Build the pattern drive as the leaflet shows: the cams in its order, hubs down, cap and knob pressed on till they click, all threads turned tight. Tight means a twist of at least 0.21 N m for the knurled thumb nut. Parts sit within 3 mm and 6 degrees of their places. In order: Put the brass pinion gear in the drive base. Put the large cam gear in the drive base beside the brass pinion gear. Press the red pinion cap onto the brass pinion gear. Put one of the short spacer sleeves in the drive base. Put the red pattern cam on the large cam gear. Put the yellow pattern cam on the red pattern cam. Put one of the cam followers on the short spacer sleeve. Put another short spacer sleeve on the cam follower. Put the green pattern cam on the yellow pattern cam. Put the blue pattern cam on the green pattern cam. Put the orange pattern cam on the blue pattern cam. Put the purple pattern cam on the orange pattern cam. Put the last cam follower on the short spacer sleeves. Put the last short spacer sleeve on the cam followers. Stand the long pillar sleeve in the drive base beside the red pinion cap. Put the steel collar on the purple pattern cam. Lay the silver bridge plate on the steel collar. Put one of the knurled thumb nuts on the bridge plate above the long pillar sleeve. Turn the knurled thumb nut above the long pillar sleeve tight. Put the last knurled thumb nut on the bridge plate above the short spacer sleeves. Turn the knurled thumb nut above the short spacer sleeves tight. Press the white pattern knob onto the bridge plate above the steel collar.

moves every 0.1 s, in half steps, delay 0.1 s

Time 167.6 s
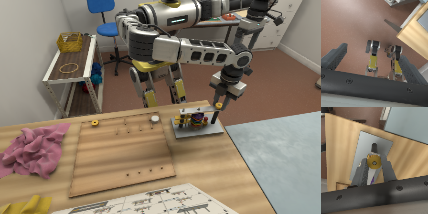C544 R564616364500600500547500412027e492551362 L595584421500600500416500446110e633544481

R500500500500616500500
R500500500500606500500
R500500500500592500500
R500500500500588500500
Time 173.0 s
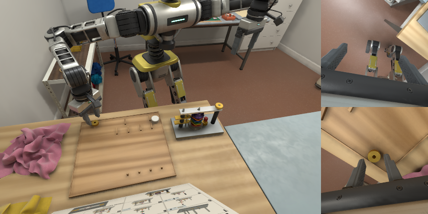C544 R435635361500600500455500411039e396576422 L595584421500600500416500446110e633544481

R501524502
R501526502
R500520500
R500514500e502506499
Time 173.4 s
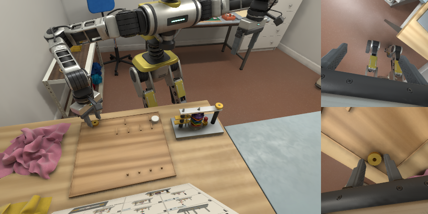C544 R435639361500600500455500411039e396576422 L595584421500600500416500446110e633544481

R500510500
hold
R500502500500500500461
hold
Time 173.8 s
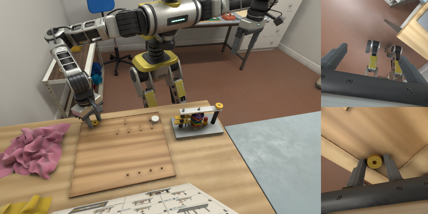C544 R435642361500600500455500411039e396576422 L595584421500600500416500446110e633543481

hold
hold
R502496499
R514482500
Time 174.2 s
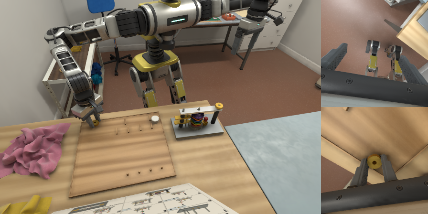C544 R435642361500600500455500411028e396576422 L595584421500600500416500446110e633544481

R533468498500496500500
R568454498500478500500
R598448496500454500500e515482428
R608450497500428500500e523476412
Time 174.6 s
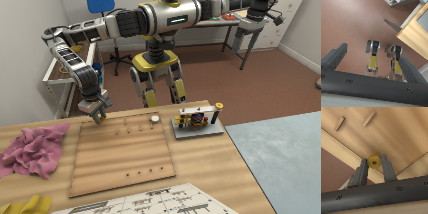C544 R446634361500600500466500406028e397574417 L595584421500600500416500446110e633544481

R604456497500408500500e531468409
R594462497500400500500e534462414
R585468496502398499500e540462422
R579472498502398499500
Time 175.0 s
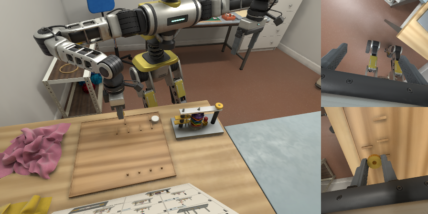C544 R470624360500600500543500410028e406566393 L595584421500600500416500446110e633544481

R576470497499400498500
R576472500500400500500
R578474499502398499500
R581474496502398499500e567456442
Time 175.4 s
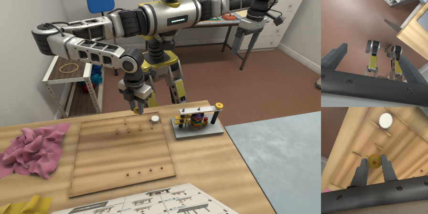C544 R486618360500600500594500465028e417557379 L595584421500600500416500446110e633544481

R585472496500400500500
R600466495499402498500
R613466496502408499500
R621468495500434500500
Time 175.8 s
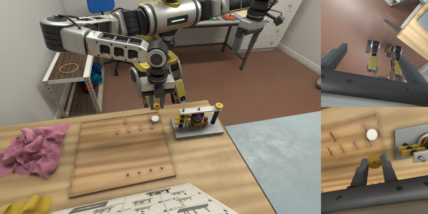C544 R505612359500600500596500529028e431550369 L595584421500600500416500446110e633543481

R618474497499462498500e614466468
R586494500499484498500
R548512498499496498500
R519514496
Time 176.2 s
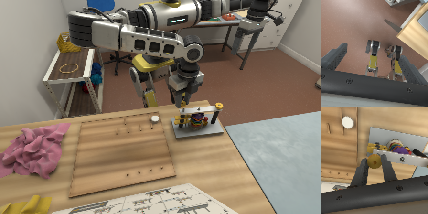C544 R527609358500600500585500553028e456544361 L595584421500600500416500446110e633544481

hold
hold
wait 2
R498502501
R500506503
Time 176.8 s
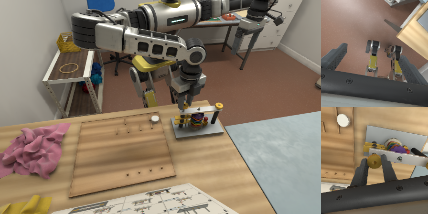C544 R528610358500600500585500553028e456544361 L595584421500600500416500446110e633544481

R498510501
R500512500
R500510500
hold
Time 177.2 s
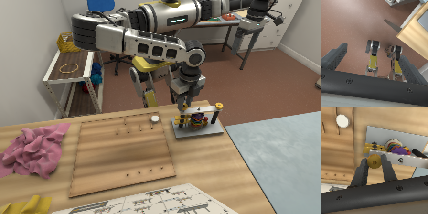C544 R528612358500600500585500553028e456545361 L595584421500600500416500446110e633544481

hold
hold
R500506500
R500512500500504500500
R500510500500528500500
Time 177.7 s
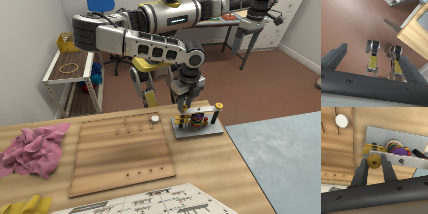C544 R528613358500600500585500553028e456545361 L595584421500600500416500446110e633544481

R500502500500556500500
R500500500500586500500e501490502
R500500500500608500500
R500500500500616500500
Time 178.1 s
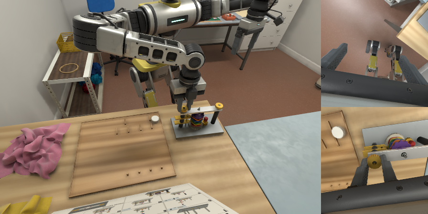C544 R528614358500600500600500505027e457545361 L595584421500600500416500446110e633543481

R500500500500618500500e504490502
R500500500500618500500
R500500500500618500500e502486503
R500500500500620500500
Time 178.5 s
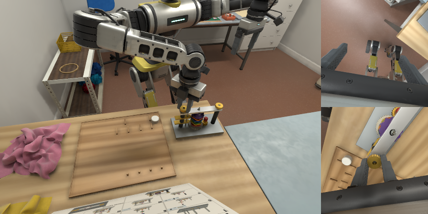C544 R528614358500600500575500434027e457543361 L595584421500600500416500446110e633544481

R500500500500620500500
R500500500500618500500e502486503
R500500500500618500500
R500500500500618500500
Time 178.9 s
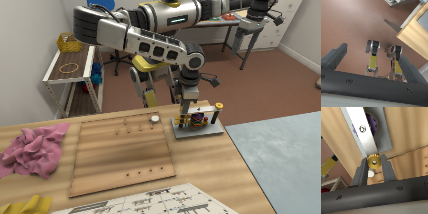C544 R528614358500600500484500401027e458540362 L595584421500600500416500446110e633543481

R500500500500618500500e503486505
R500500500500618500500
R500500500500618500500
R501500502500620500500
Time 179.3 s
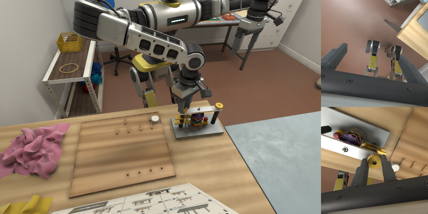C544 R528614358500600500413500450027e459537363 L595584421500600500416500445110e633544481

R501500502500620500500
R501500502500618500500e500498500
R501500502500618500500
R501500502500618500500
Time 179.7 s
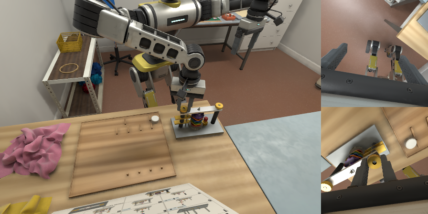C544 R528614358500600500403500526027e459536363 L595584421500600500416500446110e633543481

R501500502500614500500
R501500502500598500500
R501500502500574500511e506486505
R501500502500542500500
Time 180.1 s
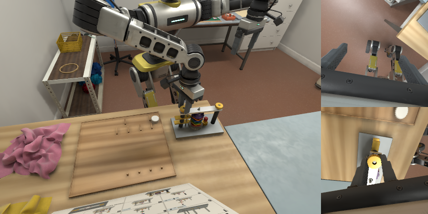C544 R528614358500600500460500592030e460534364 L595584421500600500416500446110e633544481

hold
hold
R499500498500490500500
R500500500500450500500
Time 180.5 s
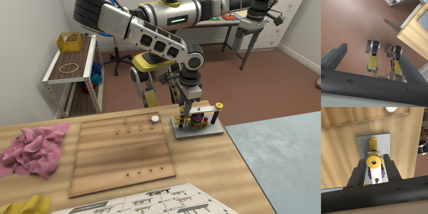C544 R528614358500600500471500596038e461533364 L595584421500600500416500446110e633544481

R500500500500406500500
R500500500500386500500
R500502500500382500500e497512495
R499500498500382500500
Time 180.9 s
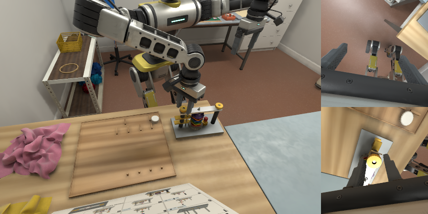C544 R528614358500600500416500555038e459537363 L595584421500600500416500446110e633543481

R500500500500382500500
R500500500500382500500
R500500500500382500500e496510498
R500500500500382500500
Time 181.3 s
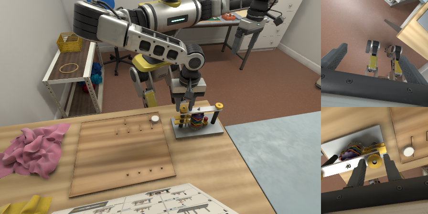C544 R528614358500600500405500469038e458540362 L595584421500600500416500446110e633544481

R500500500500380500500
R500500500500380500500
R500500500499382498500e496508498
R500502500500382500500
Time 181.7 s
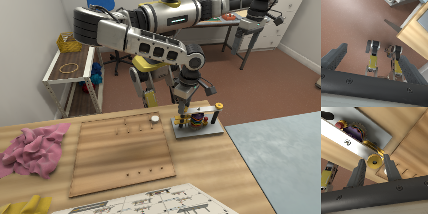C544 R528614358500600500465500406038e457542361 L595584421500600500416500446110e633543481

R500500500500382500500
R500500500500382500500e499510498
R500500500500382500500
R500500500500382500500
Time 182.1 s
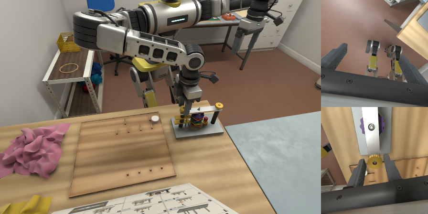C544 R528615358500600500551500414038e457545361 L595584421500600500416500446110e633544481

R499500498500382500500e499508498
R500500500500382500500
R500500500500382500500
R500500500500380500500e502506499
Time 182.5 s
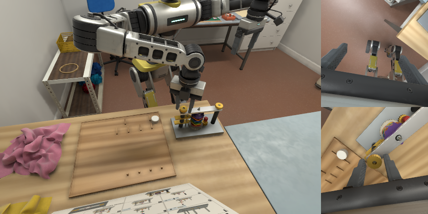C544 R528614358500600500597500474038e456546361 L595584421500600500416500446110e633543481

R500500500500380500500
R500500500500382500500
R500502500500384500500e502504499
R500500500500388500500
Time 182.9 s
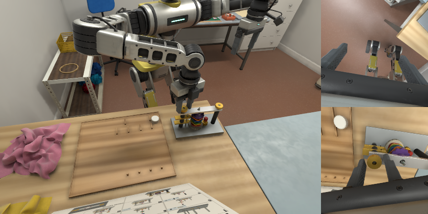C544 R528615358500600500573500568038e456548360 L595584421500600500416500446110e633543481

R500500500500398500462
R500500500500438500500
R500500500500478500500
hold
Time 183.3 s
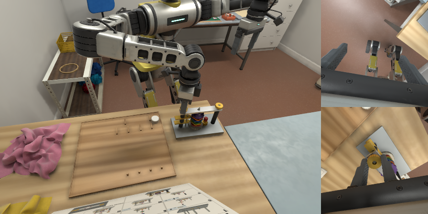C544 R528615358500600500523500597027e456549360 L595584421500600500416500446110e633543481

hold
hold
R501500502500548500500
R501500502500596500500e504488502
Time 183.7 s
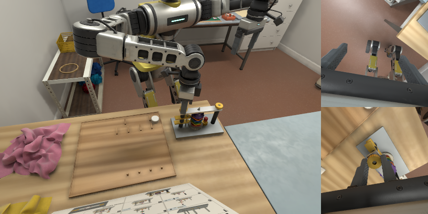C544 R528615358500600500536500593027e456549360 L595584421500600500416500446110e633543481

R501500502500612500500
R500500500500616500500
R500500500500618500500
R501500502500618500500e501490502
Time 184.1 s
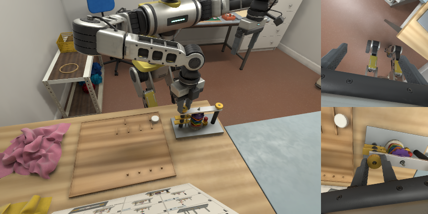C544 R528615358500600500590500543027e456547360 L595584421500600500416500446110e633544481

R501500502500618500500
R501500502500620500500
R501500502500620500500e501490502
R500500500500618500500
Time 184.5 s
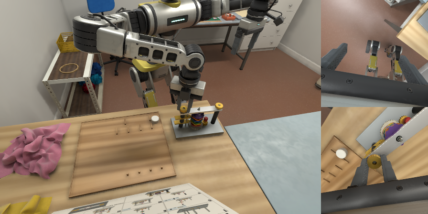C544 R528615358500600500585500447027e457545361 L595584421500600500416500446110e633543481

R500500500500618500500
R501500502500618500500e504490502
R501500502500618500500
R501500502500618500500e502486503
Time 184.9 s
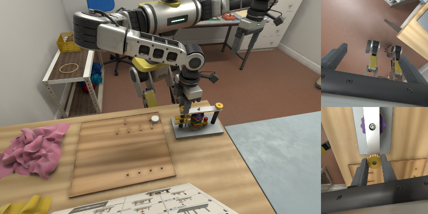C544 R528615358500600500523500403027e457544361 L595584421500600500416500446110e633544481

R500500500500620500500
R500500500500620500500
R500500500500618500500e502488503
R501500502500618500500
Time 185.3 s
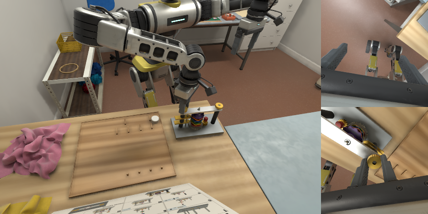C544 R527615358500600500430500428027e458541362 L595584421500600500416500446110e633544481

R501500502500618500500
R500500500500618500500e503482505
R500500500500620500500
R500500500500620500500
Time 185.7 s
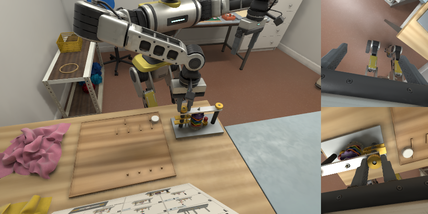C544 R528615358500600500400500510027e459538363 L595584421500600500416500446110e633543481

R500500500500618500500
R501500502500618500500
R501500502500616500500e507480507
R500500500500606500511
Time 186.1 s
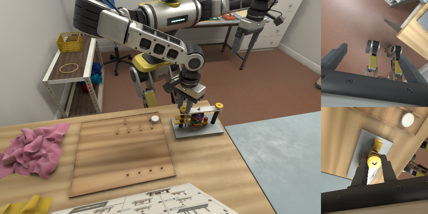C544 R528615358500600500436500577027e460536363 L595584421500600500416500446110e633544481

R500500500500566500500
hold
hold
hold
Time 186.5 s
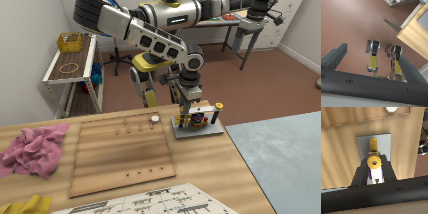C544 R528615358500600500471500596027e460534364 L595584421500600500416500446110e633544481

hold
hold
hold
R500500500500492500500
R500500500500452500500
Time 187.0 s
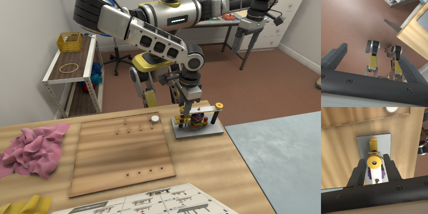C544 R528615358500600500471500596038e460534364 L595584421500600500416500446110e633544481

R500500500500406500500
R500502500500386500500
R500500500500382500500e497512495
R500500500500382500500
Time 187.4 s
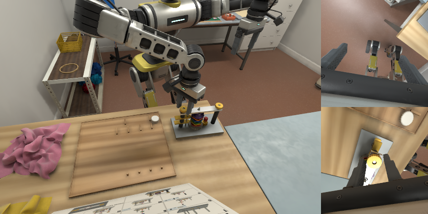C544 R528615358500600500423500564038e460537363 L595584421500600500416500446110e633544481

R500500500500382500500
R500500500500382500500
R500500500499382498500e494508499
R498500501500382500500
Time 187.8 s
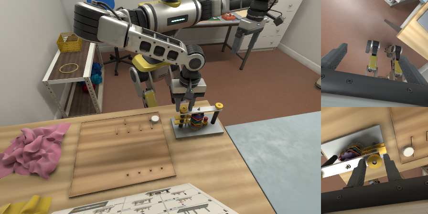C544 R528615358500600500402500480038e459540362 L595584421500600500416500446110e633543481

R500500500500380500500
R500500500500380500500
R500500500500382500500e496508498
R500500500500382500500
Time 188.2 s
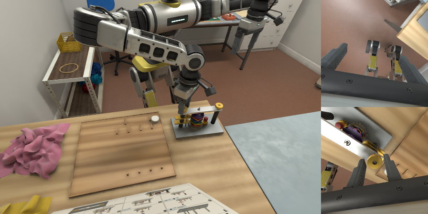C544 R528615358500600500465500406038e458543361 L595584421500600500416500446110e633544481

R500500500500382500500
R500500500500382500500e496508498
R500500500500382500500
R500500500500382500500
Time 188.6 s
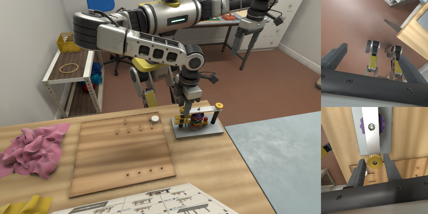C544 R527615358500600500541500409038e457544361 L595584421500600500416500446110e633543481

R500502500500382500500e499510498
R500500500500382500500
R500500500500380500500
R500500500500380500500e502506499
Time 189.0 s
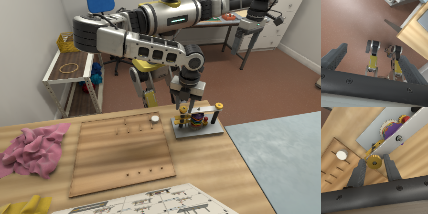C544 R528615358500600500597500474038e456546361 L595584421500600500416500446110e633544481

R500500500500382500500
R500500500500382500500
R500500500501382502500e502504499
R500500500500388500500
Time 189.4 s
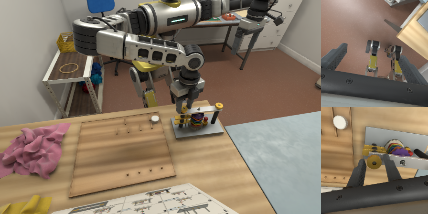C544 R528615358501600500580500560038e456548360 L595584421500600500416500446110e633543481

R500500500500400500462
R500502500500438500500
hold
R501500502
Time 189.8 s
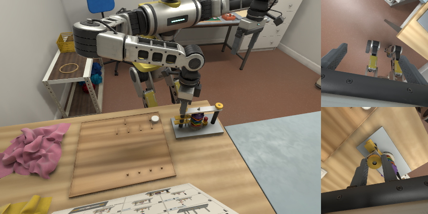C544 R527615358500600500523500597028e456549360 L595584421500600500416500446110e633544481

R501500502500500500500
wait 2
R501500502500546500500
R501500502500594500500e501490502
R501500502500614500500
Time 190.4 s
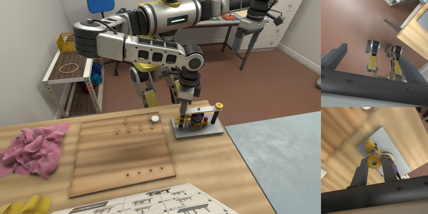C544 R527615358500600500544500590028e456549360 L595584421500600500416500446110e633544481

R501500502500618500500
R500500500500618500500e501490502
R500500500500618500500
R500500500500620500500
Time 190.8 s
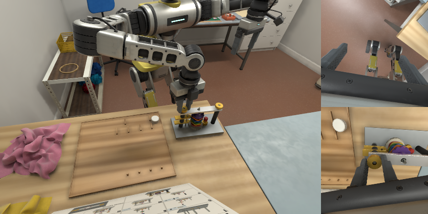C544 R527615358500600500594500533028e456547360 L595584421500600500416500446110e633544481

R500500500500620500500e504490502
R500500500500618500500
R500500500500618500500
R500500500500618500500e504490502
